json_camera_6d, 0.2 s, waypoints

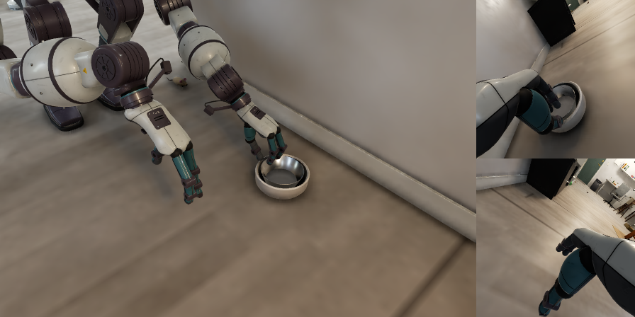R -137 34 833, -2 76 65, 66 49 -56, 119, tips 21 -14 152, 30 130 154, 6 130 155. L 82 -6 1166, 14 80 58, -85 -20 49, 17, tips 21 -39 153, 30 -76 154, 5 -77 154. Camera 827, 2 -76 -65
{"right": {"position": [-0.137, 0.034, 0.833], "rotation": [0.749, -0.419, 0.513, 0.662, 0.495, -0.563], "gripper": 0.119, "thumb": [0.021, -0.014, 0.152], "index": [0.030, 0.130, 0.154], "middle": [0.006, 0.130, 0.155]}, "left": {"position": [0.082, -0.006, 1.166], "rotation": [-0.509, 0.560, -0.654, -0.849, -0.199, 0.490], "gripper": 0.017, "thumb": [0.021, -0.039, 0.153], "index": [0.030, -0.076, 0.154], "middle": [0.005, -0.077, 0.154]}}

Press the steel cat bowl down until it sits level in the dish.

{"right": {"position": [-0.137, 0.034, 0.834], "rotation": [0.749, -0.419, 0.513, 0.662, 0.494, -0.563], "gripper": 0.119, "thumb": [0.021, -0.014, 0.152], "index": [0.030, 0.130, 0.154], "middle": [0.006, 0.130, 0.155]}, "left": {"position": [0.084, -0.006, 1.165], "rotation": [-0.509, 0.557, -0.656, -0.855, -0.244, 0.457], "gripper": 0.032, "thumb": [0.021, -0.031, 0.153], "index": [0.030, -0.085, 0.154], "middle": [0.005, -0.086, 0.154]}}
